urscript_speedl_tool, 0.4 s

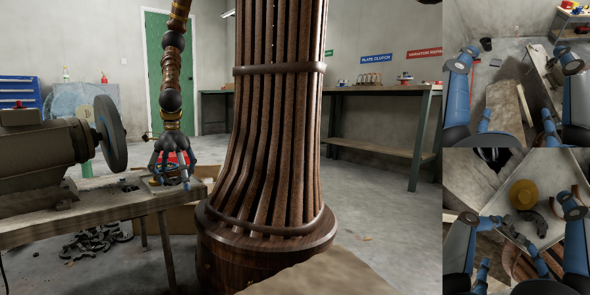R -177 305 882, 0 100 0, 86 0 52, 79, tips 0 -50 178, 116 0 177, 1 49 178, -116 0 177. L 2 -377 351, -83 50 -26, -56 -66 50, 195, tips 0 110 179, 110 0 179, 0 -110 179, -110 0 179. Base. Camera 348, 0 21 98, 100 1 0

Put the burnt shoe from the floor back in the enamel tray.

speedl(in_tool([0.007, 0.001, 0.010, 0.00, 0.00, 0.00]), a=5) # right
rq_move(171) # right
set_thumb([0.000, -0.010, 0.003]) # right
set_index([0.003, 0.000, 0.000]) # right
set_middle([-0.003, 0.011, 0.006]) # right
set_ring([0.000, 0.000, 0.000]) # right
speedl(in_tool([0.000, 0.000, 0.000, 0.00, 0.00, 0.00]), a=5) # left
rq_move(0) # left
set_thumb([0.000, 0.000, 0.000]) # left
set_index([0.000, 0.000, 0.000]) # left
set_middle([0.000, 0.000, 0.000]) # left
set_ring([0.000, 0.000, 0.000]) # left
set_base([0.000, 0.000, 0.000])
